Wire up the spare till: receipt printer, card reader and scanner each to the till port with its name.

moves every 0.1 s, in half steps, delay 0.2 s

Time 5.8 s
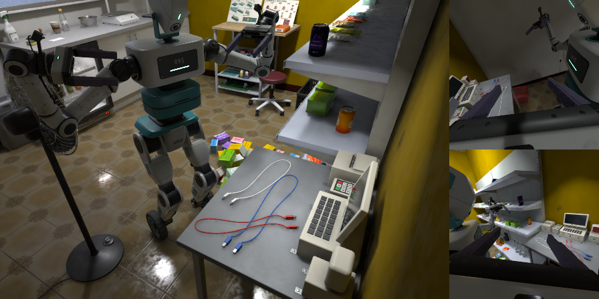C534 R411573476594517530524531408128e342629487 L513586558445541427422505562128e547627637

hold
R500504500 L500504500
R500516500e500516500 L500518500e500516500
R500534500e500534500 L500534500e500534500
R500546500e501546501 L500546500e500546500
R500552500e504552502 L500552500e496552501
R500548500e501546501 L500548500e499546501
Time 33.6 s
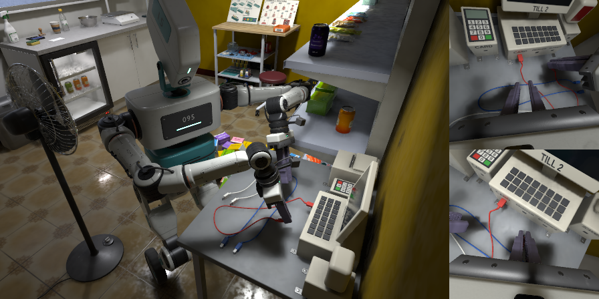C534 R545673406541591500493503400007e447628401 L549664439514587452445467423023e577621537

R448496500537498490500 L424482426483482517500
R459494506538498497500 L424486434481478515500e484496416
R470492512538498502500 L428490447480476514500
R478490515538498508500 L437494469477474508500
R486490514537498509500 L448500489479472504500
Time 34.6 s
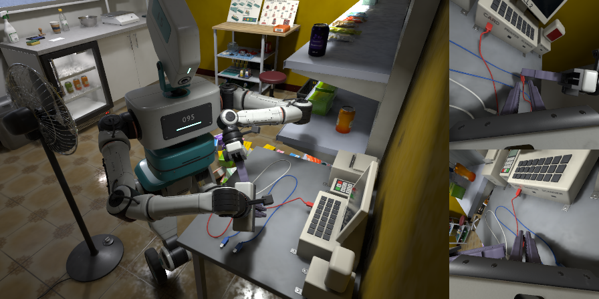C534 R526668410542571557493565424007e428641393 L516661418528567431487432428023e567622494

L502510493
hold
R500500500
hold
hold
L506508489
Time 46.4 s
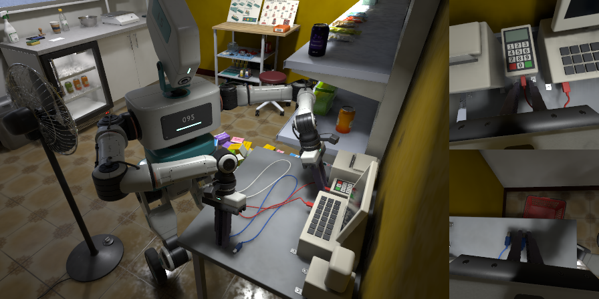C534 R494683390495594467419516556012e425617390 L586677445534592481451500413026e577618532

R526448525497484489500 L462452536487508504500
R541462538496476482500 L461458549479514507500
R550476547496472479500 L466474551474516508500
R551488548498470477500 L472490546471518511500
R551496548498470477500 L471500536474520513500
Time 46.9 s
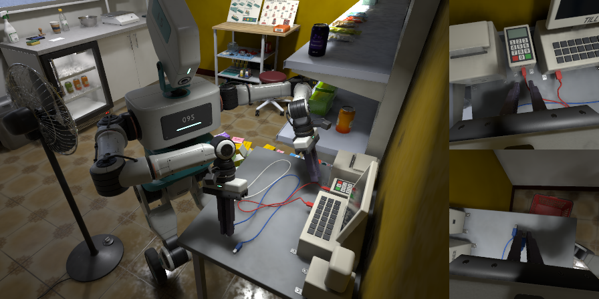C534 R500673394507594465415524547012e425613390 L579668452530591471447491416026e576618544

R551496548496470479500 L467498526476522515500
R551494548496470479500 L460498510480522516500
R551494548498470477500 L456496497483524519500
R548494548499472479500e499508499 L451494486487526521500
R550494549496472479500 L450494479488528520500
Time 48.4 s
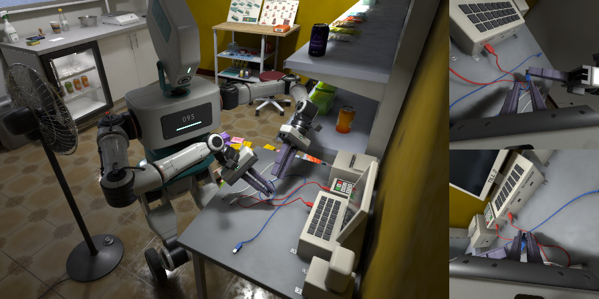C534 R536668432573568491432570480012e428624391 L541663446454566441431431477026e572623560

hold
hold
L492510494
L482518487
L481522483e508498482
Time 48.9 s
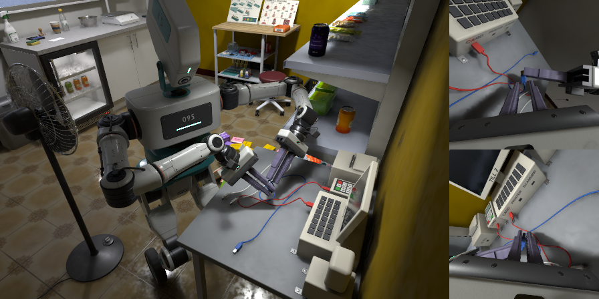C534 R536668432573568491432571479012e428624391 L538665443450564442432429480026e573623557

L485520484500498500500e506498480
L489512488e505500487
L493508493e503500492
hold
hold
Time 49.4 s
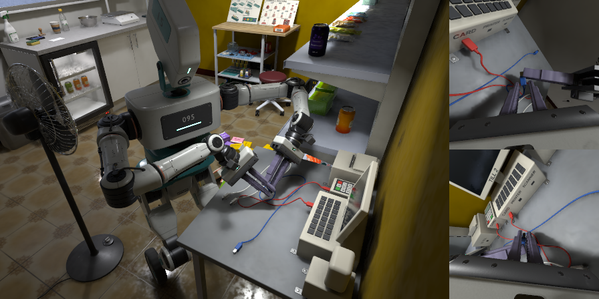C534 R536668432573568491432571480012e428624391 L533669439450564442433429479026e574624553

hold
L500500500501500499474
hold
L499500501500500500500
hold
hold
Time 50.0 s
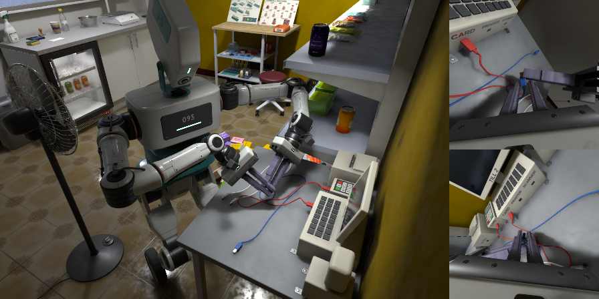C534 R536668432573568491432571479012e428624391 L533670439451565442432430479026e574623552

hold
hold
hold
R500500500500500500516
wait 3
R494494500
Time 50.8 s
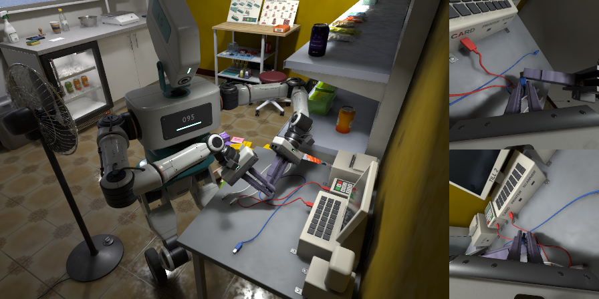C534 R536667432573568491432571479022e428624391 L533670439450565442432429479014e574623553

R483484500
R470472498
R459460498
R455460493501502501506e463468491 L508502506503496497500
R461470485503508506500 L525502518506490492500
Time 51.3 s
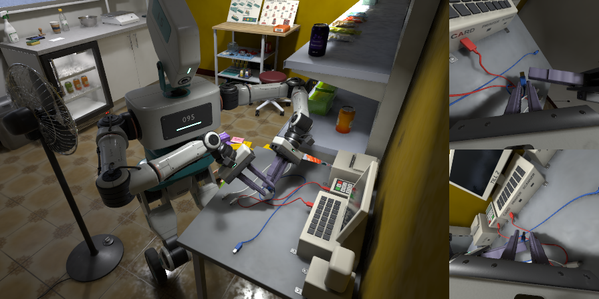C534 R533664432573567491432571479028e426623389 L533670439450565442432429479014e574623553

R465484472507514510500 L540504531510484488500
R469494458510520516500 L553506541515480483500
R470500448512524519500 L558508547518478478500
R473506448514524520500 L562506548518476478500
R474508447514524520500 L562506548518474478500
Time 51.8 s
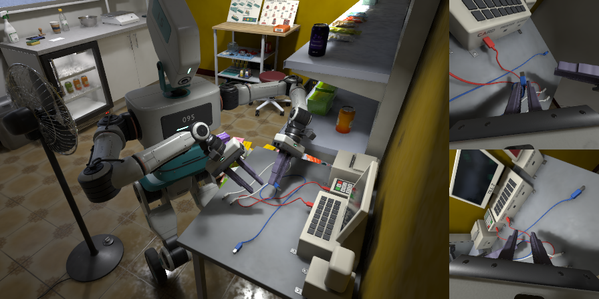C534 R522657425567573487426567490034e418616388 L541671445463573442430437467014e572622559

R476508448512526519500 L562506548518476478500
R476508448512526519500 L561506550518476478500
R474508450512524519500e499488501 L561506552519476479500
R474508450512524519500e503486503 L561504552519476479500
R476510451512526519500e506488503 L562504551518476478500
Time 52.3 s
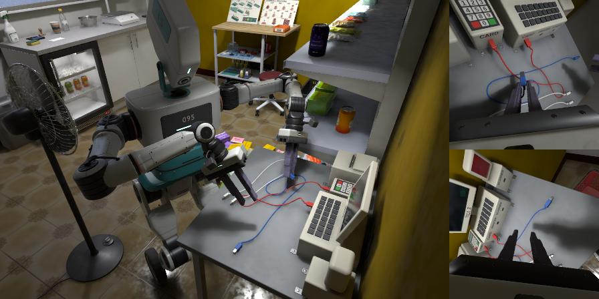C534 R515659411550585484416552516034e416614388 L558672459492586450429459442014e569622567

R476510451514526520500 L562504551518474478500
R476512451514526520500 L561502552518474478500
R476516451512524519500 L564506550518476478500
R477522450512524519500 L574510546516476479500
R480532456511522517500 L574516529515480483500
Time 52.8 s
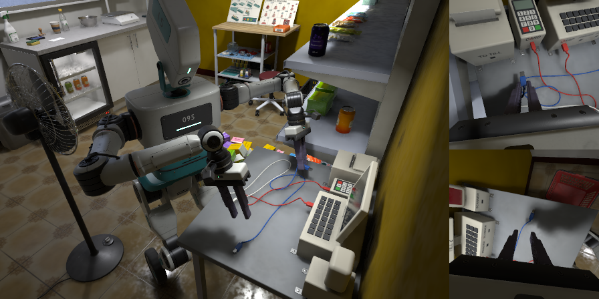C534 R509662398529595486415532542034e417611388 L574673473520592466440484422014e567622570

R485542464508518514500 L565522507510488490500
R492544474504512510500 L545520493504494493500
R497538489 L524512494
R500524497
hold
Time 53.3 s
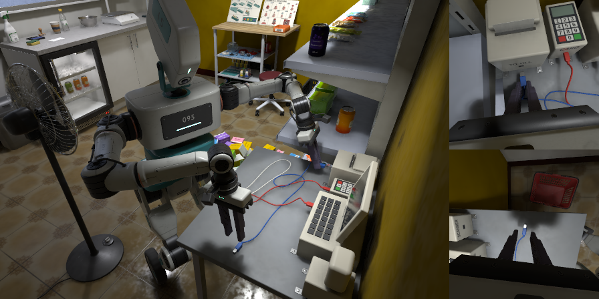C534 R504671387513599491421516559034e421615389 L592678479535591480451500413014e569622567

R500502500 L499500499
hold
hold
L501498499
L502498496
L504498493
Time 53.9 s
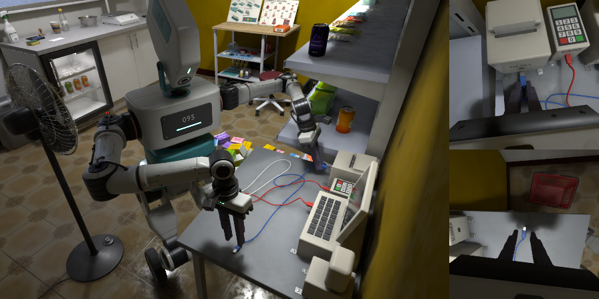C534 R504674387513599491421516559034e421616388 L593678478536591480452500413014e569622567

L507498493
L510498496
L510500496
L510500493
L510500493
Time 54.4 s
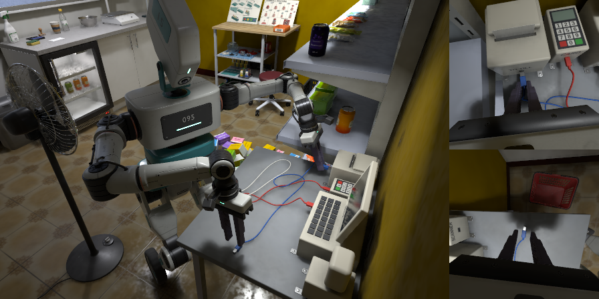C534 R504674387513599491421516559034e421616388 L594678477536591480452500413014e569622565

L512498492
L513498490
L513498490
L516498490
L519498488
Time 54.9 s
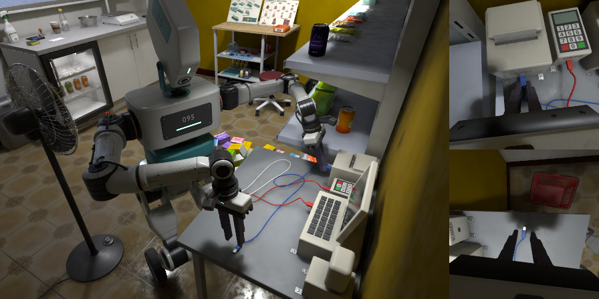C534 R504674387513599491421516559034e421616388 L596678476535592481452500412014e570622564

L520498486
L522500485
L522500485497500497500
L526500484
L503504497500500500500
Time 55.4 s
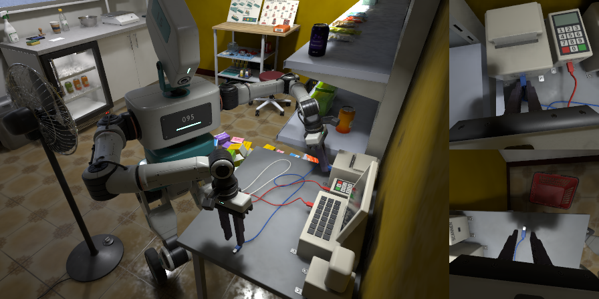C534 R504674387513599491421516559034e421616388 L597678475535592481452500413014e571622562

L503502497497500497500
hold
hold
hold
hold
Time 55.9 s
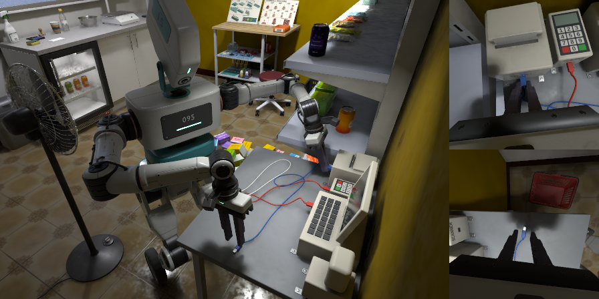C534 R504674387513599491421516559034e421616388 L597678475535592481452501413014e571622563

L502498496497500497500
L497498497
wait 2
R501510499500500500490 L496498498500502500514
R504522499
R504530499500502500500
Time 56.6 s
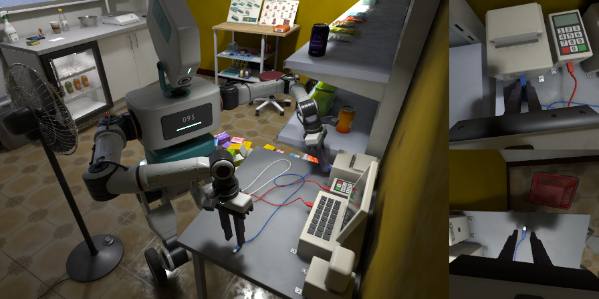C534 R504674387513599491421516559034e421616388 L597678475536591481452500412014e571622563

R504530496
R503528497
R504524499
R504514499
R501508499
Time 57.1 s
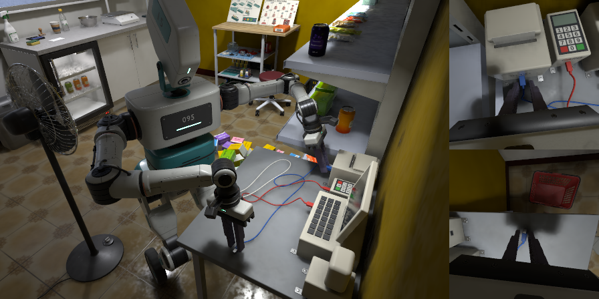C534 R505681386513599491421516560024e422619388 L597678475536591480451500413028e571622563

R499504499
hold
hold
R500500500500500500476
hold
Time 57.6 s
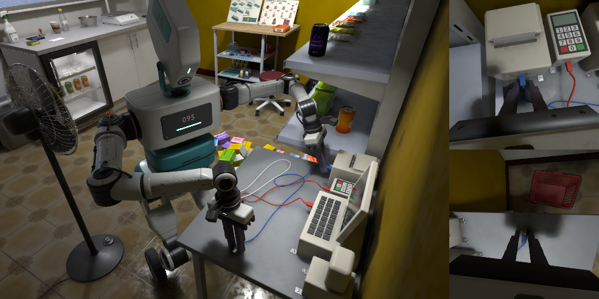C534 R505684386513599491421516560024e422621388 L597678475536591480451500413028e570622563

hold
hold
hold
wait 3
R503474503500498497500 L487478504
R507450507500492494500 L470456506499502501500
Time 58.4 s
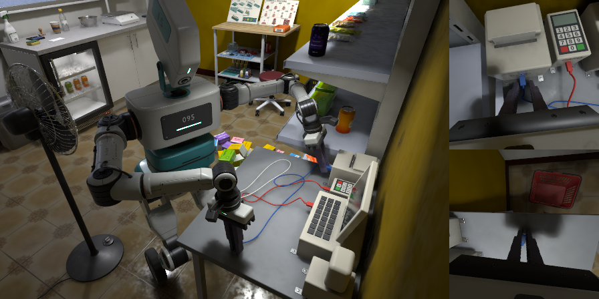C534 R505683386513599491421516560012e422621388 L597678475536591480451500413028e570622563

R512448516497482489500 L444448493496510504500
R519462523496474482500 L421456473493520507500
R523478527496470479500 L411474452491526511500
R525488529496470479500 L411490438490530512500
R525494529496470479500 L411498433488532514500
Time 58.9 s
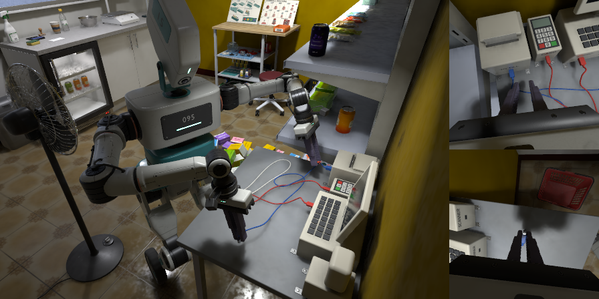C534 R509673390525597491415526547012e419618388 L583667472530591473443495418028e570621563

R523494527496470479500 L414498436488532517497
R522494529498470477500 L418496437487532518500e508492470
R523494530498470477500 L424494440487530518500
R522492532496470479500 L426490443487528521500
R522492532496468479500 L431490444487526524500
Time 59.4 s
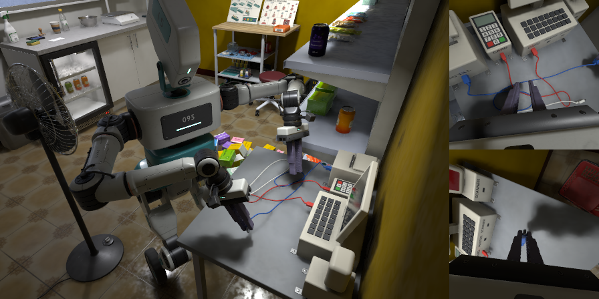C534 R515671398545589498413545521012e412622386 L560666454507590457424478440025e574620555

R520494530496468479500 L436488445485524525500
R520494530496470479500 L439490445484522526500
R522492532496470479500 L441490443482518528500
R520492530496470479500 L442490442484516529500
R516496526499476482500 L444492441485514531500
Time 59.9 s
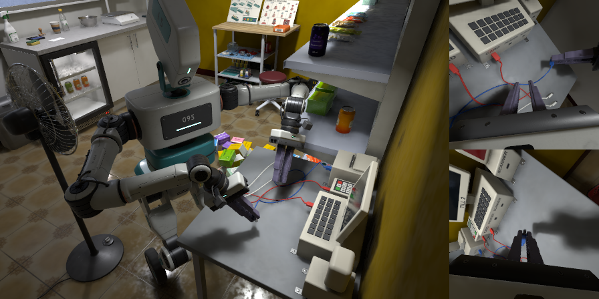C534 R521669406561579510421562494012e407628386 L542663439477582448420453462025e576621546

R512496519499482484500 L446496441484512529500
R507496513499488490500 L452504446487508524500e502516462
L459512457491506517500
L475510474494502508500
L490506490497500503500
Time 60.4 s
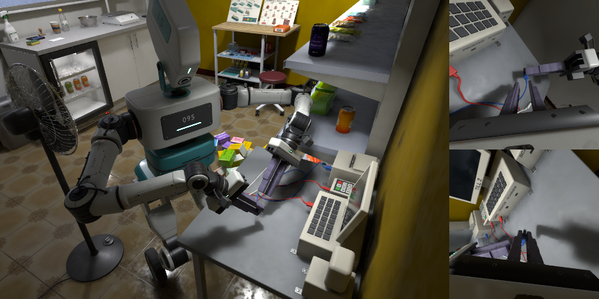C534 R524668412568570521433571480012e405634386 L528663423452566442431431478025e577626536

hold
hold
hold
L492512491
L485522484501502499500
L482526481
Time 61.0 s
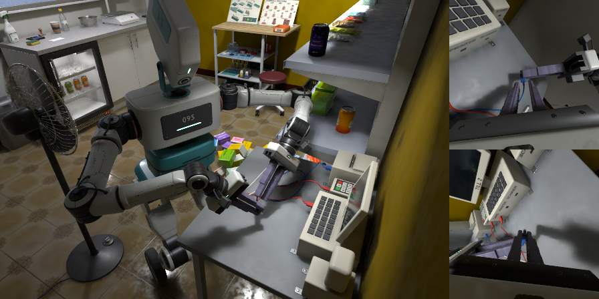C534 R524668412568570521433571480012e405634386 L525664421450564441433429480025e577627533

L485522484
R501500501 L489514488
L493508493
hold
hold
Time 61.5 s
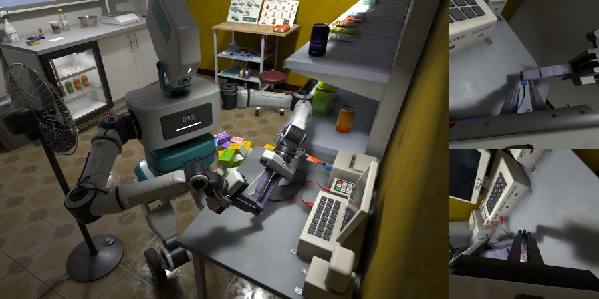C534 R524668412568570521433571480012e405634386 L522669417450564442432429480025e577629528

L500500500500500500475
hold
hold
hold
hold
hold
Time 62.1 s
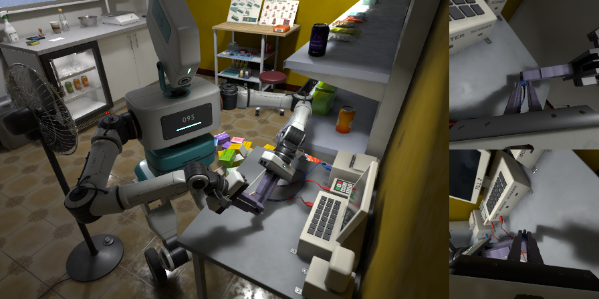C534 R524668412568570521433571480012e405634386 L521670416450564442432429480014e577629527

R500500500500500500516
hold
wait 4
R494494497
R485484493
R473470487
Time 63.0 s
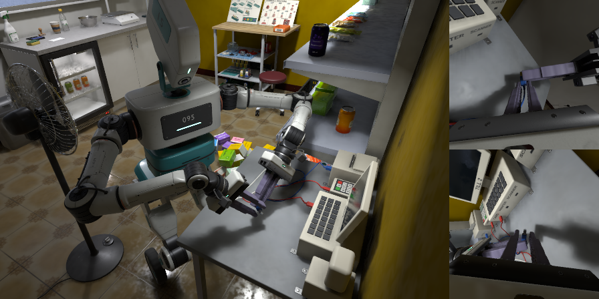C534 R524668412568570521433571480028e405634386 L521670416450564442432429480014e577629527

R462458481
R454456478499498501500 L500498489500496497500
R453464476496498504500e463474499 L502496468503488494500
R444476470493496507500e458476502 L504496446504478493500
R426484460487494510500e452478504 L505496429506472492500
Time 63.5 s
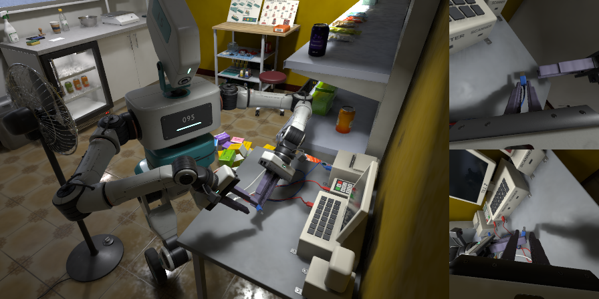C534 R516660408568571520433571479028e398630386 L521670415451565441432430479014e577629526

R413490453483492514500e443478507 L503494419507468490500
R409496451480490516500 L505494418506466489500
R409496451480490516500 L508490418506466489500
R408498452480492516500 L508494424507466487500
R408498450480492516500 L512496437509466486500
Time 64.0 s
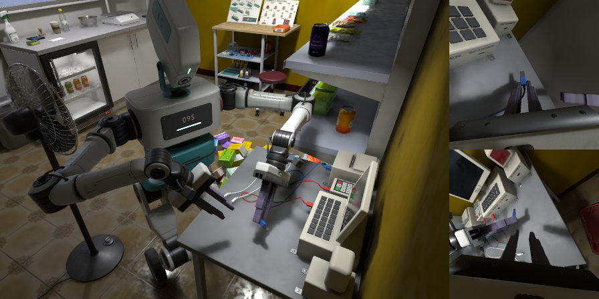C534 R496655397560579514428560466028e384624387 L522668397472571436435437458014e573622508

R408498450480490516500 L518500461513468485500
R409496451480490516500 L527502494516474482500
R409496451480492516500 L536506529520480481500
R411496450478492518500 L540512556523484481500e494468500
R409496448480492519500 L542514573526486481500e498466507
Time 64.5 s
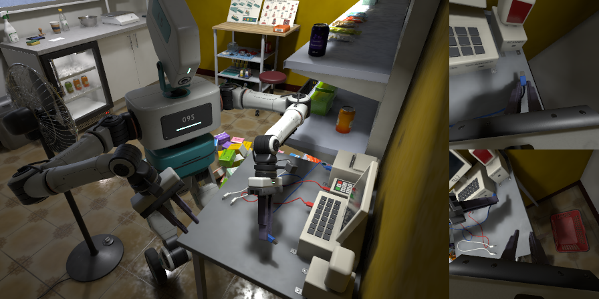C534 R471654383547588502424542450028e370621392 L527668384500580440443451434014e564614489

R419496456483492517500 L545514579527486479500
R437498466486494511500 L545514582527488479500
R461500479491496508500 L548518579527488479500
R483500491 L558522575529486481500
L561524552524490485500
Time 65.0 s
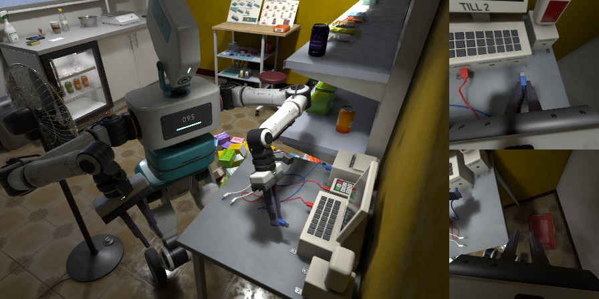C534 R449653371535593489424521439028e359620397 L538671402523589461446478419014e564607491

L557526520516494490500
L542524498
L521512493
L507504496500500497500
hold
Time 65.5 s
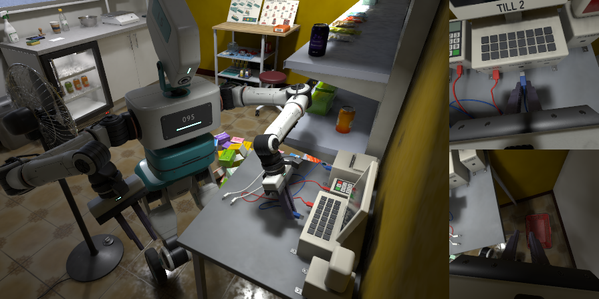C534 R447653369533594488424519438028e358620398 L552677413535591479451499413014e565607492

L500500500
hold
hold
hold
hold
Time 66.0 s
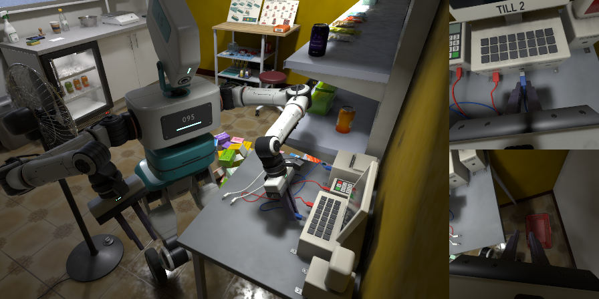C534 R447653370533594488424519438028e358620398 L554678413537591479451500413014e564608492

hold
L503500500
L506500497
L510500496
L509500495
L509500495
L510500493
L510500493
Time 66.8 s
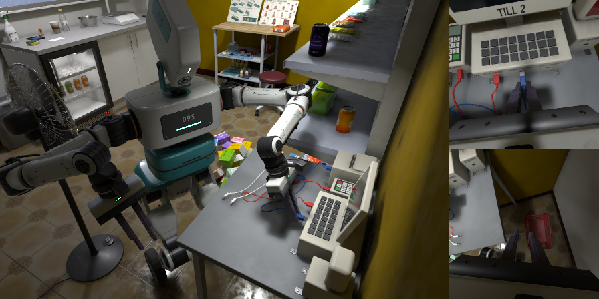C534 R447653370533594488424519438028e358620398 L555678412537591479451500413014e565608492

L513498493
R501500499 L514500492
L514500492
L519500491
L522500488
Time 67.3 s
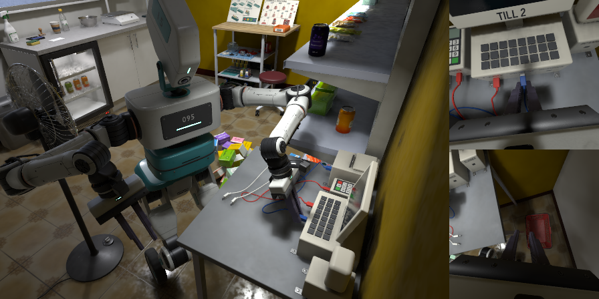C534 R447653370533594488424519438028e359620398 L557678411536591480451500413014e565608492

L523500486
L520500489
L526500487
R501502499500500500500 L529500484
R503502497 L503504497500500500500
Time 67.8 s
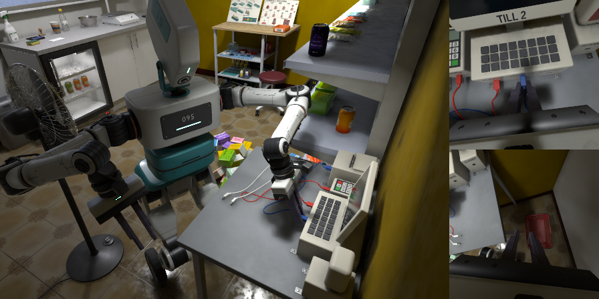C534 R446653370533594488424519438028e359620398 L558678410535592481451500413014e564609491

L504502499497500497500
hold
hold
hold
hold
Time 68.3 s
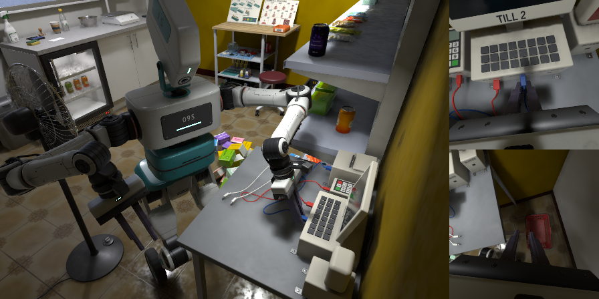C534 R447653369533594488424519438028e359620398 L558678410536591480451500413014e565609492

L501500499497498500500
L500500500
L499500501499500499500
hold
hold
L499498501500500500514
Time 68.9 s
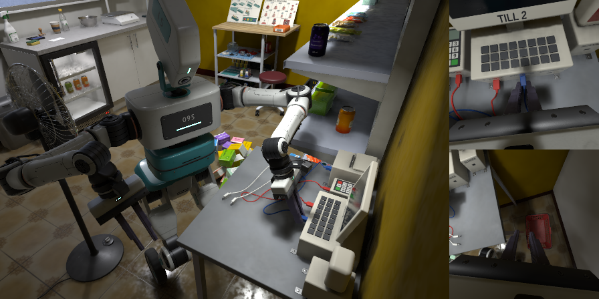C534 R447653369533594488424519438028e358620398 L558678410536591479451499413014e565609492

hold
hold
hold
R510500504500498500500 L493488504
R529500511500496500500 L480468511501500501500
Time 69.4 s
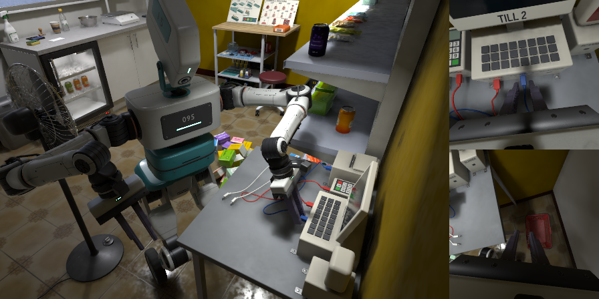C534 R447653369533594488424519438028e358620398 L558678410536591479451499413028e565609492

R550500518499492499500 L461454517507508502500
R567500524499488499500 L446454521515518505500
R570500527500488497500 L440466521521524508500
R563500523500490497500 L446482518524526511500
R548500518497492497500 L452494516524528511500
